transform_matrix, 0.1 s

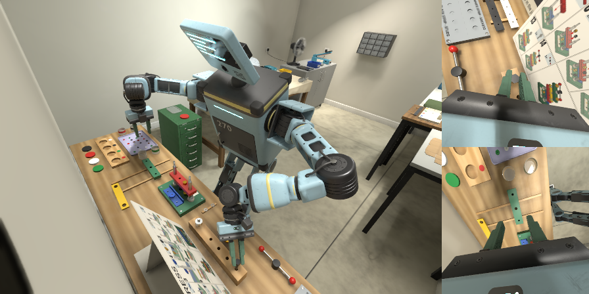R 415 -302 223, -1 -1 -100, -99 17 0, 47. L 504 377 90, 38 53 -76, 81 -59 0, 16. Base. Camera 804 539 761, -62 -54 -58, -68 73 5
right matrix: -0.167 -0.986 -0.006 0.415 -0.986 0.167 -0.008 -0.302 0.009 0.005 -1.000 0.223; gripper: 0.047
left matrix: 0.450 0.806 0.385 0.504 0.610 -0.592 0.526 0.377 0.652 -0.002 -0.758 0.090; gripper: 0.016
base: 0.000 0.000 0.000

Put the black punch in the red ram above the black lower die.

right matrix: -0.167 -0.986 -0.006 0.416 -0.986 0.167 -0.008 -0.302 0.009 0.005 -1.000 0.222
left matrix: 0.471 0.785 0.403 0.500 0.594 -0.620 0.512 0.365 0.652 -0.002 -0.758 0.112; gripper: 0.009
